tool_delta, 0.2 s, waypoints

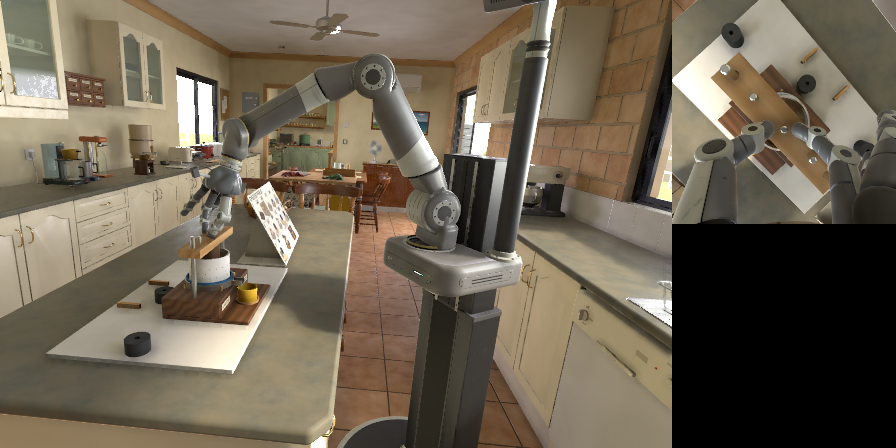R -342 289 1035, -28 94 -18, -65 -4 76, 23, tips 0 -25 176, 30 120 161, 0 21 178, -30 121 160. Base. Camera 1426, 1 24 97, 100 -5 0

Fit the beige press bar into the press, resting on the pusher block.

R511504486500499501503t500499500i500504496m500500500r500503498 B500500500
